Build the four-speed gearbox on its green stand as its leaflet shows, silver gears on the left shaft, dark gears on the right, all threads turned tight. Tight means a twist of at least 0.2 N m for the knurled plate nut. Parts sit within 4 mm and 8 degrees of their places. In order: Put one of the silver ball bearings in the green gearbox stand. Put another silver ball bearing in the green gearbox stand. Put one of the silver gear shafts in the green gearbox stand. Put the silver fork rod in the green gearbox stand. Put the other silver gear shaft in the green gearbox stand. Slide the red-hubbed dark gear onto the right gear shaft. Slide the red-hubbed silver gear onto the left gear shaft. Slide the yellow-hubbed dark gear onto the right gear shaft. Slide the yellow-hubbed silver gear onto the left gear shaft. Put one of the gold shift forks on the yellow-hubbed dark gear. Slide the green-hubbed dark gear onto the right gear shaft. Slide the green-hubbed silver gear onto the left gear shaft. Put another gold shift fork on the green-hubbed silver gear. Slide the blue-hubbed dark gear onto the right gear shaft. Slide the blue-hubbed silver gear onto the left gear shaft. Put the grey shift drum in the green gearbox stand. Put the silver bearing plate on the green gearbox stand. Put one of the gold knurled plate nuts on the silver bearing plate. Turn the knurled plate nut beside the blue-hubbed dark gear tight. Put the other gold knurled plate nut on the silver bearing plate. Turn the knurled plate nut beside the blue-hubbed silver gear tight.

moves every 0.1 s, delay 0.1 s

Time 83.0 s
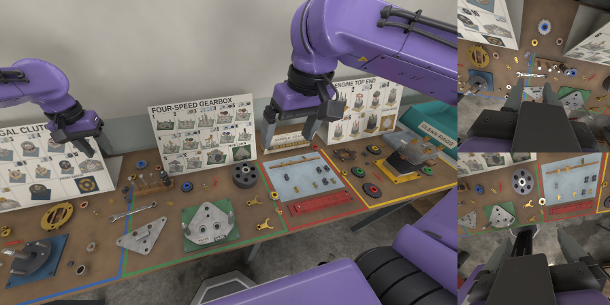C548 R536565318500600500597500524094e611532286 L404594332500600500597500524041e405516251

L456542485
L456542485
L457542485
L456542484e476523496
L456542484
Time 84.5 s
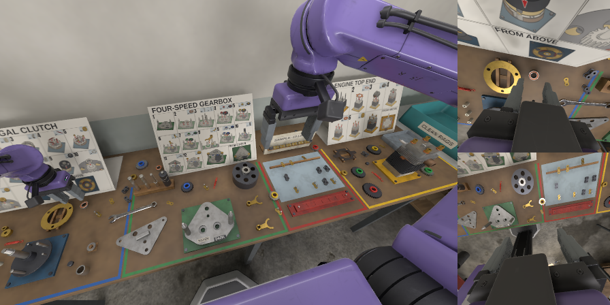C548 R536565318500600500597500524094e611532286 L363639318500600500597500524041e384539250

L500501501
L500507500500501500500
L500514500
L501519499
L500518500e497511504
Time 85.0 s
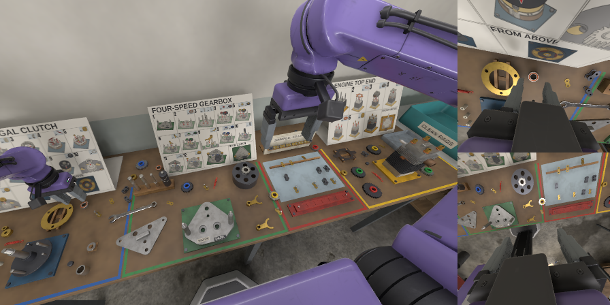C548 R536565318500600500597500524094e611532286 L363642318500600500597500523041e384540251

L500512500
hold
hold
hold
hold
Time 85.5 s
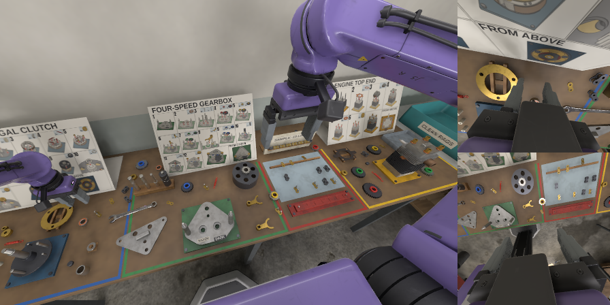C548 R536565318500600500597500524094e611532286 L363646318500600500597500523041e383543252

L500499499
L502493496500502500500
L505485491500505500500
L509474484500510500500
L511467477500513500500
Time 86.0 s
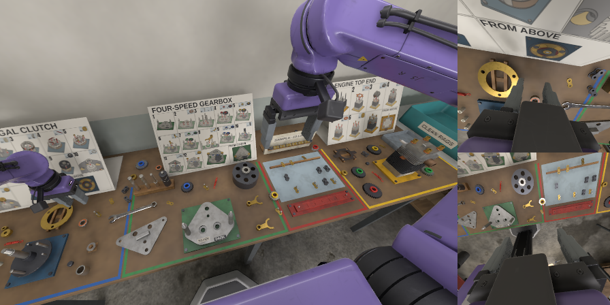C548 R536565318500600500597500524094e611532285 L364643316500600500598500520041e383541250

L514471472500516500500
L515481469500518500500
L514495470499517500500e493494468
L512506475499515500500e493501476
L508514483499510500500
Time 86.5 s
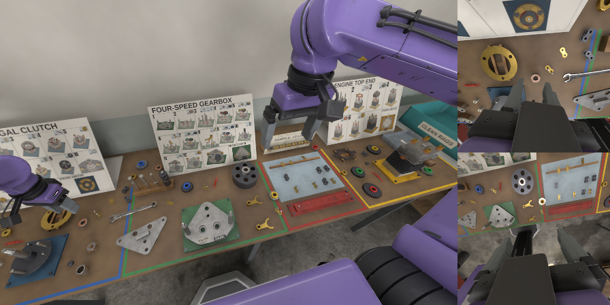C548 R536565318500600500597500524094e611532286 L370634304499600501600501496041e382533236

L505517491
L502512496
L501506499
hold
hold
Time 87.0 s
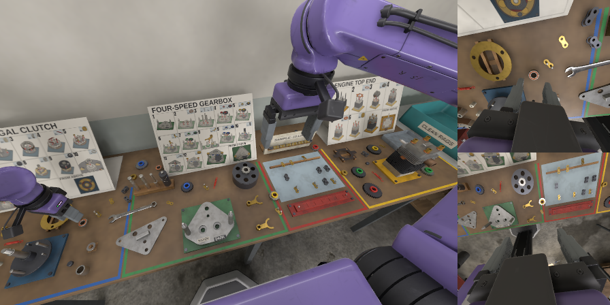C548 R536565318500600500597500524094e611532286 L372638301500600500599500489041e380534233

L500509500
L500520500500500499500
L500528500
L500529500
L500525500
L500520500
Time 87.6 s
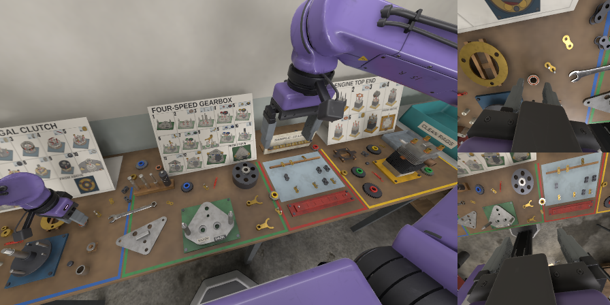C548 R536565318500600500597500524094e611532285 L372648301501600500599499489041e379539238

L500512500
hold
hold
hold
L500499500500500500460
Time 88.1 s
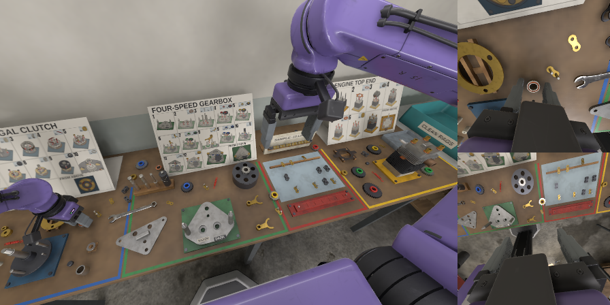C548 R536565318500600500597500524094e611532286 L372652301500600500599500489041e379540239

hold
hold
L500500500
L500498500
L500489499e499497493
L502478499e500491488
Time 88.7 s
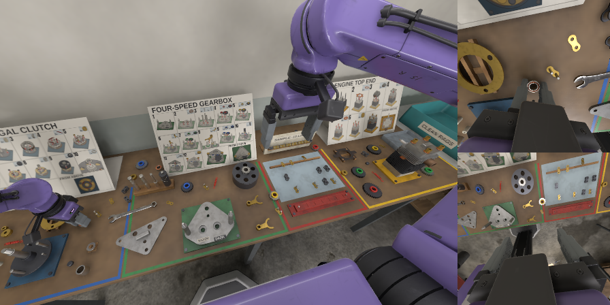C548 R536565318500600500597500524094e611532286 L372651301500600500599500489026e379540239

L508464499500501500500e504483484
L518456499500503500500e509476484
L532453498500505500500e513472485
L544458497499506500500e515471488
L555468496499507500500e517474495
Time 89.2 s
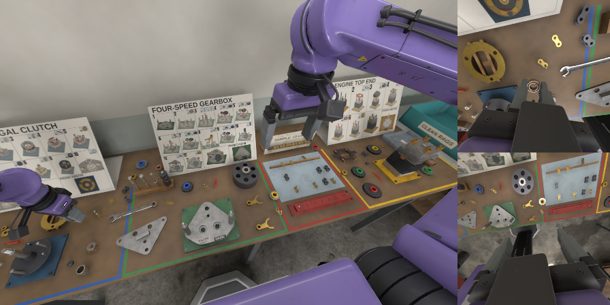C548 R536565318500600500597500524094e611532286 L377637301500600501599500486026e381533233

L561479496499508500500e517477501
L565486495499509499500e518480506
L566488495499509499500e518481509
L566489495500509499500e519483512
L567489495500509499500e521483514
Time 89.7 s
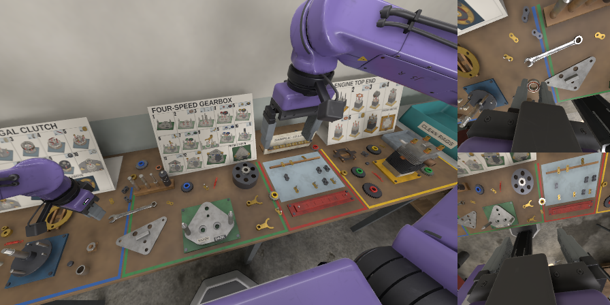C548 R536565318500600500597500524094e611532286 L405626299500600500596500473026e391520234

L567490495500509499500e522484516
L567490496500509499500e524486518
L567490496500509499500e526487519
L567490495500510499500e528487520
L567490495499509499500e530488521
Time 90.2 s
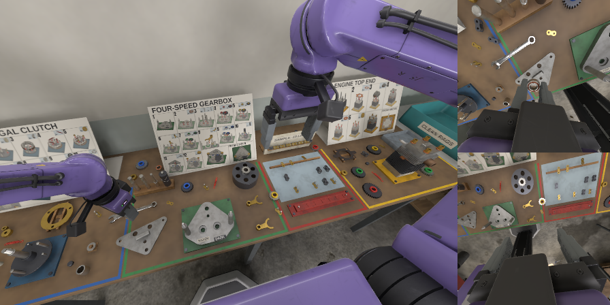C548 R536565318500600500597500524094e611532286 L434622297500600500592501461026e402513241

L567489495499509499500e531490521
L567490495499509499500e533492521
L567491495500510499500e534493521
L567496495500510499500
L564504495500509498500
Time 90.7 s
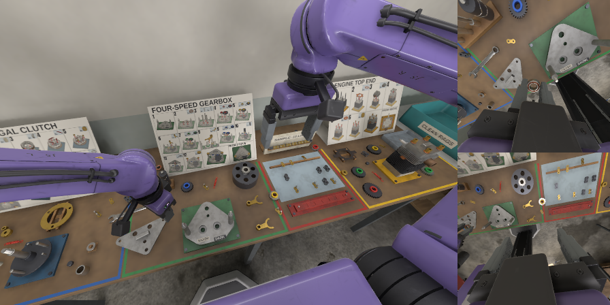C548 R536565318500600500597500524094e611532286 L462617295499600500585501448026e418509251

L550525496500507498500
L534544497
L519557498500503499500e536520538
L512558499
L507548499
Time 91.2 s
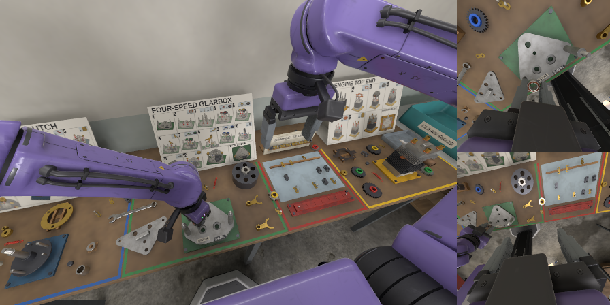C548 R536565318500600500597500524094e611532286 L479629293500600500581500442026e432512262

L504535499
L502519499
hold
hold
hold
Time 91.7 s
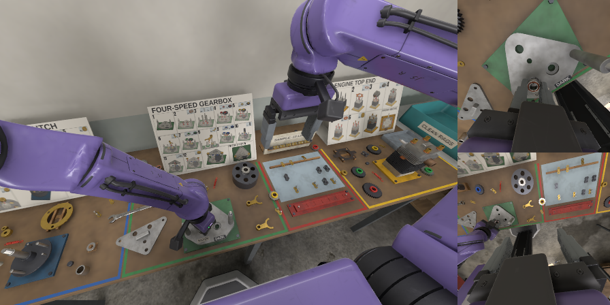C548 R536565318500600500597500524094e611532286 L481644293500600500581500441026e441519270

hold
hold
L500502500
L500503500
L500505500
L500505500
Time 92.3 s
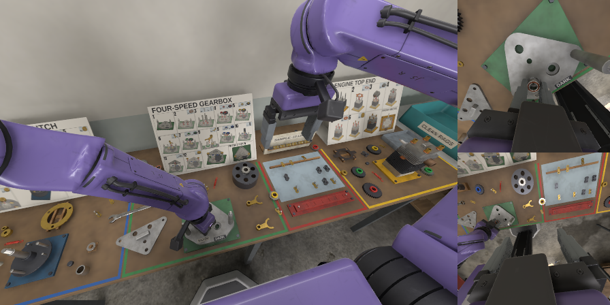C548 R536565318500600500597500524094e611532286 L481645293500600500581500441026e441519271

L500505500
L500505500
L500505500
L500505500
L500504500
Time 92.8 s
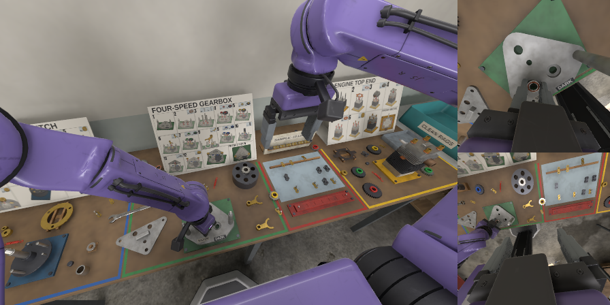C548 R536565318500600500597500524094e611532286 L481647293500600500581500441026e443520272

hold
hold
hold
L500501500500500500510
L500499500
L500489500
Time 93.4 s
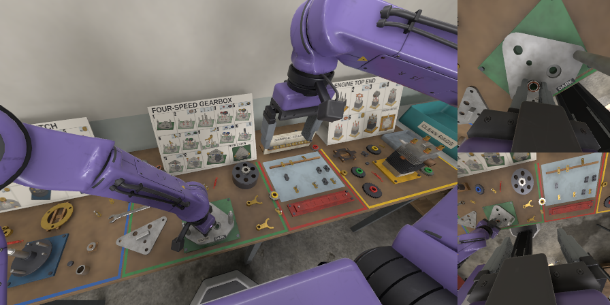C548 R536565318500600500597500524094e611532286 L481647293500600500581500441035e443520272

L498476501500501499505
L491460505501504497500
L481450510501508495500e441486475
L472446516502512493500e427493470
L466448520502515492500e422502468
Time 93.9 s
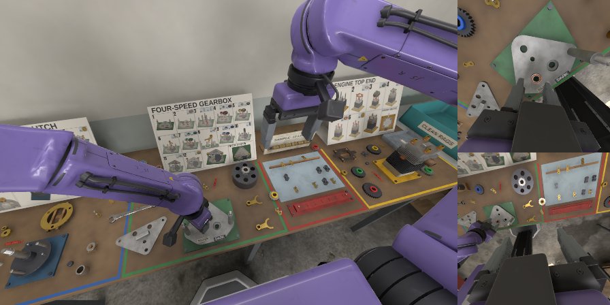C548 R536565318499600500597500524094e611532286 L477633296504600501577498436041e425515263

L460459524504517492500e426513469
L456472527505519491500
L454487528507520491500
L452497529508520490500
L452502529508520490500
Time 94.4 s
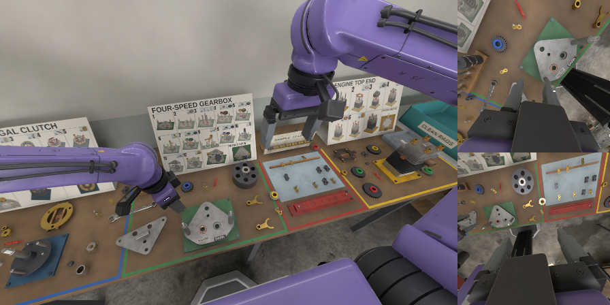C548 R536565318500600500597500524094e611532286 L462619305517598505559493419041e400521253

L452503530508520490500
L455503531508520491500
L459503535508519491500
L464504543506514494500
L467504552504508496500
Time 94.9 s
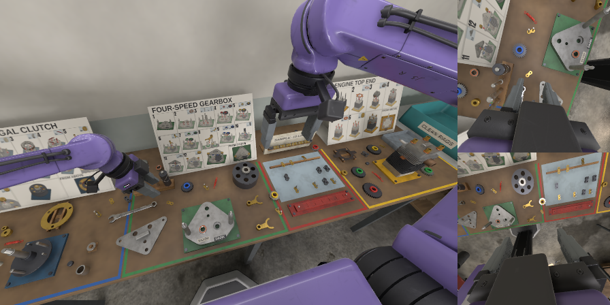C548 R536565318500600500597500524094e611532286 L440620321536593508528498404041e382542248

L473504560e513516535
L479504564e520517543
L483509566
L485515564
L488525555
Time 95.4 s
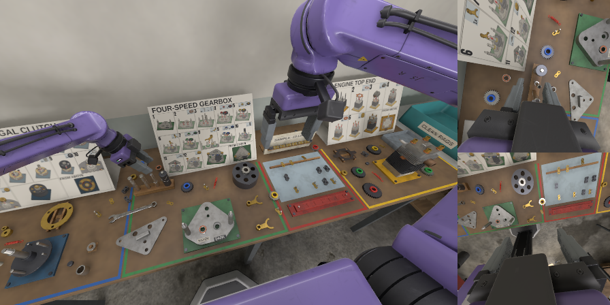C548 R536565318500600500597500524094e611532286 L429623347539592508523498403041e391550266

L491533543
L496541526
L498544513
L501540504
L501532501
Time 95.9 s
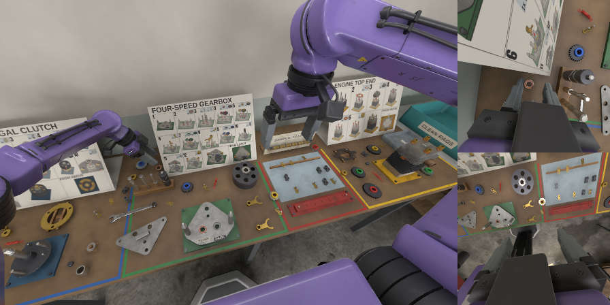C548 R536565318500600500597500524094e611532285 L426636361539592508523498403041e399561276

L501519500
L500509500
hold
hold
hold
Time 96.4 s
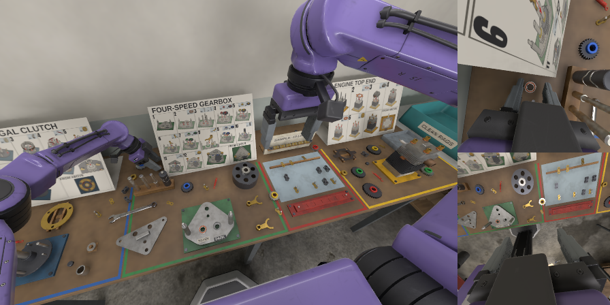C548 R536565318500600500597500524094e611532286 L426645361538592509524499403041e400566278

hold
L500501502501500501500
L500503503
L500504504
L499505503
L500505502
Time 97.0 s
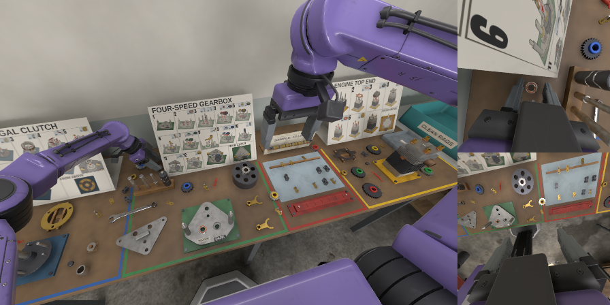C548 R536565318500600500597500524094e611532286 L426646362538592510524500403041e401566279

L500506501
L500506500
L500507500
L500507500
L500507500
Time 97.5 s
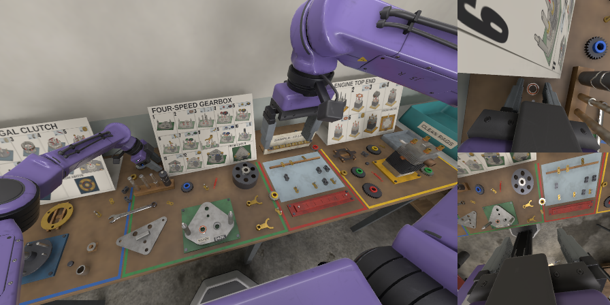C548 R536565318500600500597500524094e611532286 L426649363538592510524500403041e402568279

L500506500
L500505500
L500504500
hold
hold
